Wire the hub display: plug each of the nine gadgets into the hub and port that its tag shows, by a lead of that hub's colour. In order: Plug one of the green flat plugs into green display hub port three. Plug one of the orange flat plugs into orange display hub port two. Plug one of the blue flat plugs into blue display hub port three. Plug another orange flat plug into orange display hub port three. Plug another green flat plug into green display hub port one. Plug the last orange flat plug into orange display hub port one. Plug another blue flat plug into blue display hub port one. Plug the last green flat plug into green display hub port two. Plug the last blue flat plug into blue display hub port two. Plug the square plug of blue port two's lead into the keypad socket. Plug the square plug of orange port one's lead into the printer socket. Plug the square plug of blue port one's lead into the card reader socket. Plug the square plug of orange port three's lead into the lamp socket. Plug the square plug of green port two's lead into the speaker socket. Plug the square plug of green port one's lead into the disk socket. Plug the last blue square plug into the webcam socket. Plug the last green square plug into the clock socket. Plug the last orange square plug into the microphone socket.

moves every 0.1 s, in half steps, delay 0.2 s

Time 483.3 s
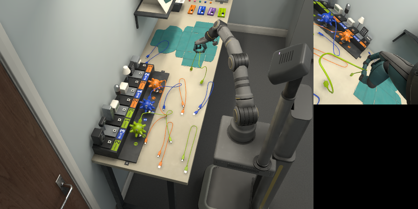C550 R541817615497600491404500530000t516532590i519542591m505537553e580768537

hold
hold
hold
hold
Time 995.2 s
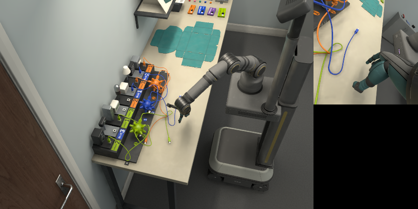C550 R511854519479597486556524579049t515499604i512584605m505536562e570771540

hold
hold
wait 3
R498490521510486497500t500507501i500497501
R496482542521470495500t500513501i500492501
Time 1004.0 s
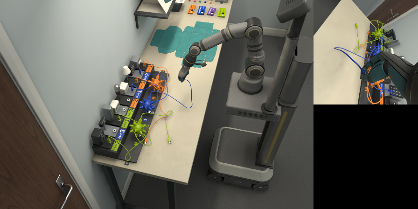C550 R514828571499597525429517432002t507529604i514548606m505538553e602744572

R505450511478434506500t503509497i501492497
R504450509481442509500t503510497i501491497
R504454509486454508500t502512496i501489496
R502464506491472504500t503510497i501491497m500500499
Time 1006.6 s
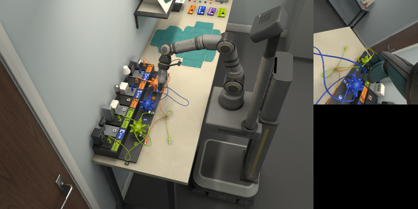C550 R479815541487599504470500405001t507530604i514549606m505538554e562745545

B534553500
B532549499
B529544499
B524537500
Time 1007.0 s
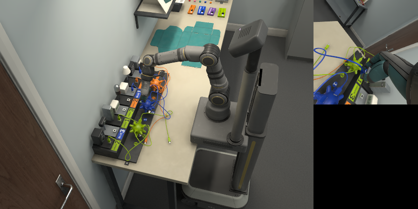C550 R457815522487599504470500405001t507530604i514549606m505538554e540745526

B519530500
B514522500
B509513500
hold
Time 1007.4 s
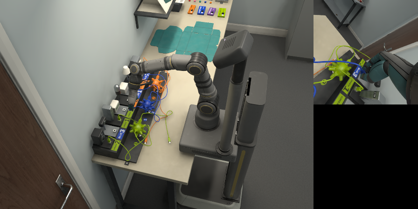C550 R442815510487599504470500405001t507530604i514549606m505538554e525745514

hold
hold
hold
hold
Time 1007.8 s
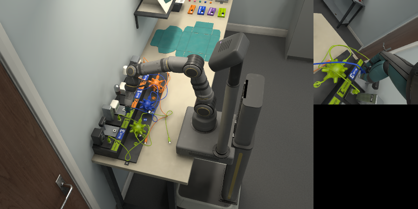C550 R440815508487599504470500405001t507530604i514549606m505538554e522745511

hold
hold
hold
hold
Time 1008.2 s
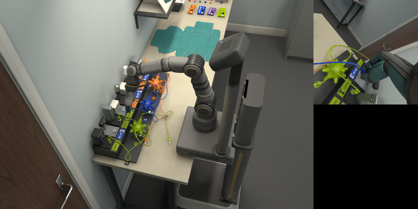C550 R440815508487599504470500405001t507530604i514549606m505538554e522745511

hold
R485504476
R471512450t503506499i500493498
R451544426i500494498m500500501
R440578425t503505499m500500502
R440606442
R449618468500498503500t503507498i501493498
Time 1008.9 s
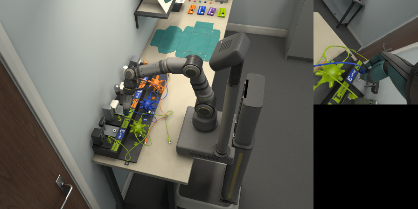C550 R436817502487599504470500405002t508529604i514549606m505538554e520746511

R462606488t502508498
R473586500t502509498i501492498m500500499
R482558506i502491497
R489536505500500500500t503506499i501494498
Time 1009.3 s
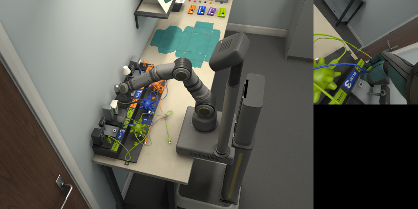C550 R428834494487599504471500404002t508529604i514549606m505538556e508751512

Rt503505499i500495498m500500501
hold
Rm500499502
hold
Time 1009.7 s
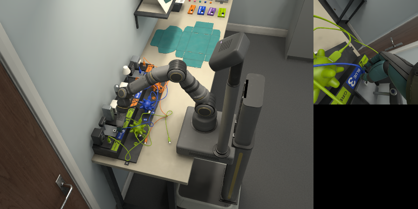C550 R425841495487599504471500404002t508529604i514549606m505538555e503754513

hold
R497504507t502507498i501493498
R494508512500502500500t502508498m500500499
R494508512i502492498m500501498
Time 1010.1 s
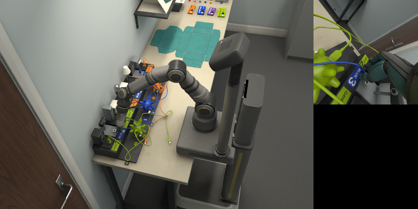C550 R425842495487599504471500404002t508529605i513549606m505537557e503754513

R494504509
R495496506
R494490505
R491486504
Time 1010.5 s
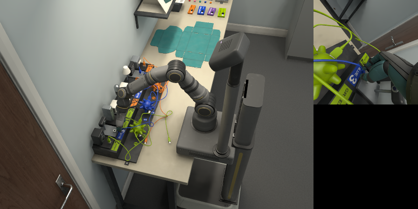C550 R424843496487599504470500404002t508529604i514549606m505537555e502755514

R488484504
R486486505
R484486505
R485488506
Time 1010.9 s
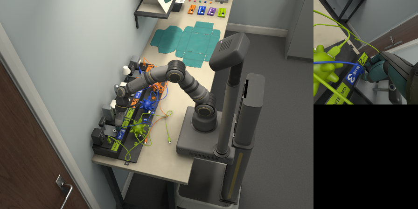C550 R423841497487599504470500404002t508529604i515549606m505538555e501755514

R483490507
R481492509
R481494509
R486496505
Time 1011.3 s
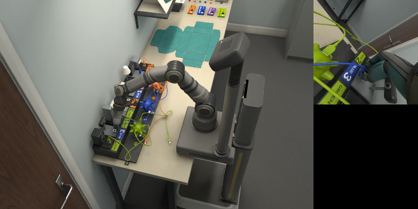C550 R421839497487599504470500404002t508529604i515548606m505538555e500756514

hold
hold
hold
hold
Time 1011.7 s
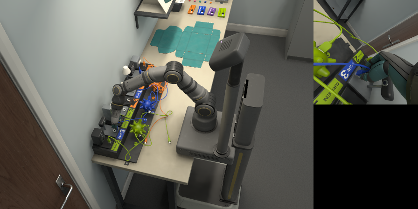C550 R418839498487599504470500404002t508529604i515548606m505538555e499757514

R503494500
R507488500501502502500i500494498
R503480498501514512500
R496478498504526522500t503507498
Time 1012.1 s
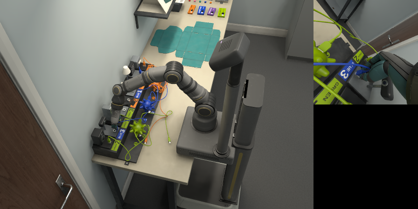C550 R418838498487599504470500405002t508529605i515548606m505538555e499757514

R492482499503530525500i500494498m500500501
R493492500504528522500
hold
Rt502506498
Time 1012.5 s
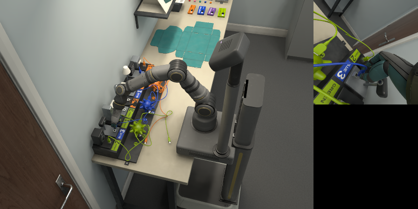C550 R418836498479597507461498408002t508529604i514549606m505538555e504753513

hold
hold
hold
R498500504489500491500i501495498
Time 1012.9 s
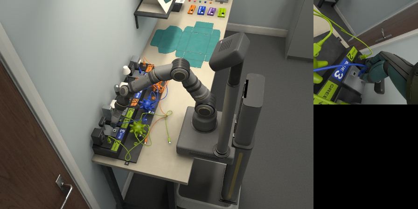C550 R417835498474596510454497411002t508528604i513549606m505538556e507752513

R496500505479500481500t503506499m500499501
R495500506471500474500
R495500506471498474500
R497500507476498478500
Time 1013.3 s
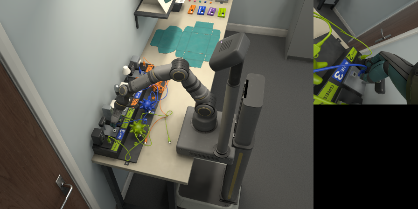C550 R417835498477597506454495411002t509528604i514549606m505537556e505753513

R498500504482500486500
R500498503490500493500
hold
hold
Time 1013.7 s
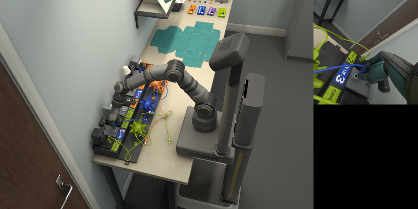C550 R417836498490599492453489412002t509528604i514549605m506537557e500757516

hold
hold
R498502501503496498500
R498506501506494498500
R500508500
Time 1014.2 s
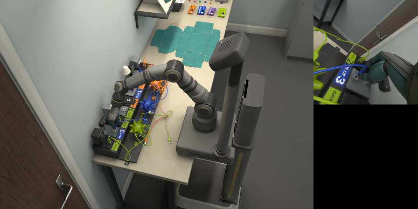C550 R417835498491599490453487413002t509528604i514549605m506537557e500757517

R500510500
R501510502
R500508500
R500506500500500497500
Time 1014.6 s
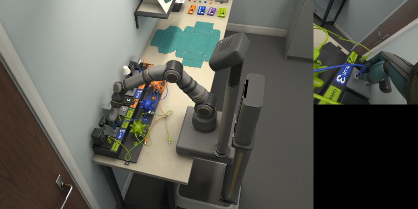C550 R417837498492599492455490411002t509528604i514549605m506537557e499758516

R500502500503500493500
R497500500509502481500
R493498497513502471500
R492498499520496466500
